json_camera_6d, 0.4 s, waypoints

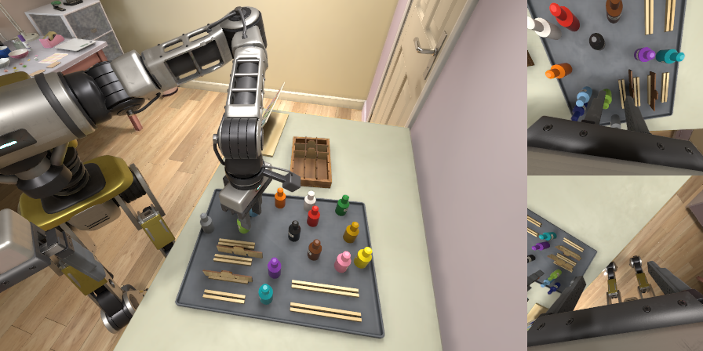R -256 147 274, 4 66 75, -79 48 -38, 110. L -27 88 520, 4 70 72, -50 63 -59, 34. Base. Camera 560, -4 -66 -75
{"right": {"position": [-0.256, 0.147, 0.274], "rotation": [0.616, 0.578, -0.536, -0.787, 0.485, -0.382], "gripper": 0.110}, "left": {"position": [-0.027, 0.088, 0.520], "rotation": [0.867, 0.334, -0.371, -0.498, 0.634, -0.592], "gripper": 0.034}, "base": [0.000, 0.000, 0.000]}

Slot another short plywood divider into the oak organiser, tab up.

{"right": {"position": [-0.256, 0.147, 0.274], "rotation": [0.616, 0.578, -0.535, -0.787, 0.485, -0.381], "gripper": 0.110}, "left": {"position": [-0.076, 0.163, 0.472], "rotation": [0.984, 0.107, -0.143, -0.175, 0.747, -0.642], "gripper": 0.034}, "base": [0.000, 0.000, 0.000]}
